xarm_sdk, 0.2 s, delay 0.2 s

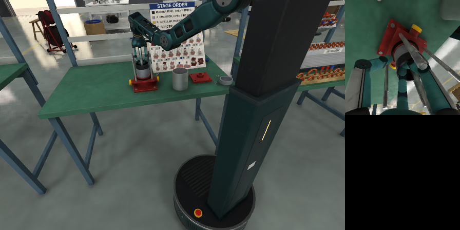R 626 129 927, -21 9 -97, -91 35 23, 14, tips 0 -34 152, 5 3 152, -5 3 152. Base. Camera -385 529 1328, 67 -41 -62, -54 -84 -3
arm.set_servo_cartesian([625.9, 129.1, 927.5, 166.9, 0.4, -111.4])
arm.set_gripper_position(82)
arm.move_thumb(0.0, -34.5, 152.2)
arm.move_index(4.9, 2.8, 151.7)
arm.move_middle(-5.4, 3.1, 151.6)
base.move(0.0, 0.0, 0.0)

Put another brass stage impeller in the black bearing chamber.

arm.set_servo_cartesian([620.2, 131.5, 957.3, 166.9, 0.4, -111.4])
arm.set_gripper_position(194)
arm.move_thumb(0.0, -33.9, 152.2)
arm.move_index(-17.9, -10.5, 133.8)
arm.move_middle(17.4, -10.2, 133.7)
